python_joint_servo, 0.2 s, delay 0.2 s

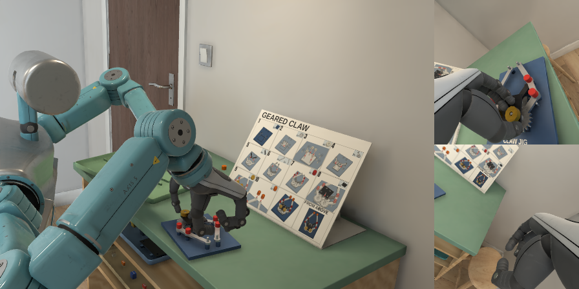R joints 139 83 -80 113 95 -90 23, 490 -392 208, 0 0 -100, 99 15 0, 8, tips 18 30 107, 18 63 108, 6 43 74. L joints 139 26 -114 114 83 -41 46, 531 5 57, 1 -1 -100, -67 74 -1, 30, tips 15 -24 124, 24 -69 125, 7 -69 125. Torso joints 108. Base. Camera 272 -1008 574, 30 90 -30, 95 -30 5
right.servo_j([2.433, 1.453, -1.401, 1.979, 1.652, -1.574, 0.408])
right.gripper.move(0.008)
right.move_thumb(0.018, 0.030, 0.107)
right.move_index(0.018, 0.063, 0.108)
right.move_middle(0.006, 0.043, 0.074)
left.servo_j([2.430, 0.458, -1.994, 1.986, 1.454, -0.715, 0.811])
left.gripper.move(0.030)
left.move_thumb(0.015, -0.024, 0.124)
left.move_index(0.024, -0.069, 0.125)
left.move_middle(0.007, -0.069, 0.125)
torso.move(0.108)
base.move(0.000, 0.000, 0.000)

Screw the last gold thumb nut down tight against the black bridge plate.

left.servo_j([2.427, 0.458, -1.995, 1.985, 1.451, -0.714, 0.812])
left.gripper.move(0.022)
left.move_thumb(0.015, -0.028, 0.124)
left.move_index(0.024, -0.064, 0.125)
left.move_middle(0.007, -0.064, 0.125)
